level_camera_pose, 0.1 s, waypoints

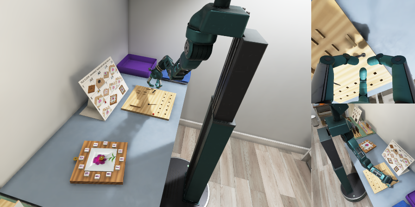R 69 801 1293, 0 100 -1, 99 0 15, 23, tips 0 -20 136, 17 10 136, -17 10 136. Base. Camera 857, 5 60 80, 100 -9 0
R517700573500600499599500515023t500500500i500500500m500500500 B500500500

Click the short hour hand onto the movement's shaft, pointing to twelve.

R517702574500600500599500515024t500500499i501500500m500501500
